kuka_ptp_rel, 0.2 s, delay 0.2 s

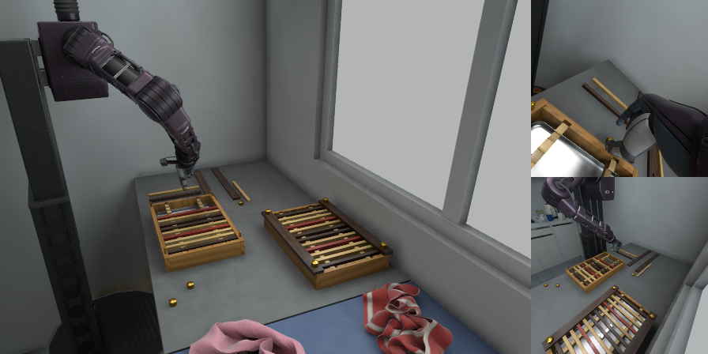R joints 47 65 -102 110 89 -18 -54, 297 -168 101, 1 4 -100, 16 99 4, 16, tips 12 19 104, 12 59 105, 5 36 62, -8 34 56, -18 33 50. Torso joints 850. Base. Camera -52 -1330 614, 47 80 -38, 86 -51 -1

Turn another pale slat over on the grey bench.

PTP_REL {A1 -1.97, A2 -6.29, A3 2.76, A4 -2.30, A5 -6.19, A6 -0.43, A7 7.20}
GRIP(16.3)
